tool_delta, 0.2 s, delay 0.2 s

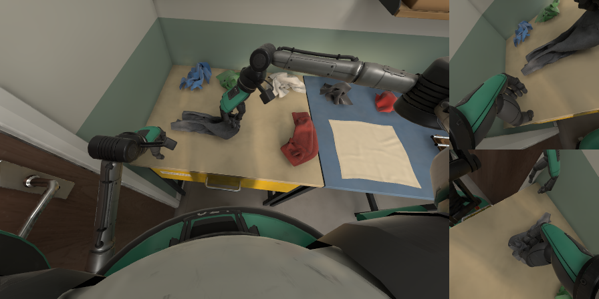R 47 431 347, 24 97 4, -96 24 -15, 0, tips 16 44 122, 21 60 126, 4 58 125, -13 53 122, -28 55 109. L -212 463 247, 1 100 -1, 9 -1 -100, 42, tips 15 -19 124, 21 -75 125, 4 -76 125, -13 -76 122, -27 -78 109. Base. Head -8 57. Camera 1322, 1 88 47, 100 -1 0

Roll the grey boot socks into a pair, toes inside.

R513469535514500499500t502523489i499482493m501491496r500501500l500500500 L500500500500500500501t500500500i500500500m500500500r500500500l500500500 B500500500
